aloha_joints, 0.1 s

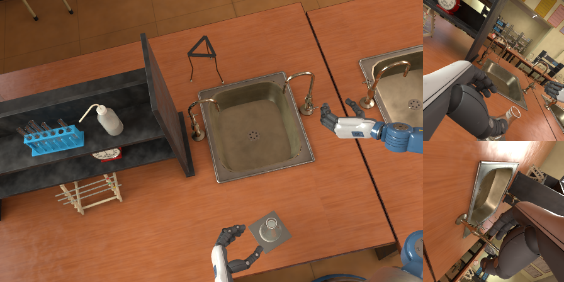R joints 79 121 -87 138 34 -27 -33, 517 -660 182, 68 -68 -27, 62 73 -30, 60, tips 21 26 177, 30 107 178, 6 107 178, -18 108 173, -39 111 155. L joints 88 56 -102 131 37 -11 121, 547 -42 167, -27 -89 -37, -95 30 -1, 70, tips 22 -21 177, 30 -112 178, 6 -112 178, -18 -113 172, -39 -116 155. Torso joints 182. Camera 358 169 1611, 32 -29 -90, -83 -55 -12
[1.535, 0.985, -1.772, 2.291, 0.649, -0.184, 2.109, 0.51, 0.022, -0.021, 0.177, 0.030, -0.112, 0.178, 0.006, -0.112, 0.178, -0.018, -0.113, 0.172, -0.039, -0.116, 0.155, 1.378, 2.117, -1.522, 2.409, 0.592, -0.467, -0.577, 0.44, 0.021, 0.026, 0.177, 0.030, 0.107, 0.178, 0.006, 0.107, 0.178, -0.018, 0.108, 0.173, -0.039, 0.111, 0.155, 0.182]

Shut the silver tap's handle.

[1.575, 0.993, -1.809, 2.287, 0.674, -0.162, 2.094, 0.51, 0.022, -0.021, 0.177, 0.030, -0.112, 0.178, 0.006, -0.112, 0.178, -0.017, -0.113, 0.172, -0.039, -0.116, 0.155, 1.377, 2.117, -1.521, 2.408, 0.593, -0.467, -0.578, 0.44, 0.021, 0.026, 0.177, 0.030, 0.107, 0.178, 0.006, 0.107, 0.178, -0.018, 0.108, 0.173, -0.039, 0.111, 0.155, 0.182]
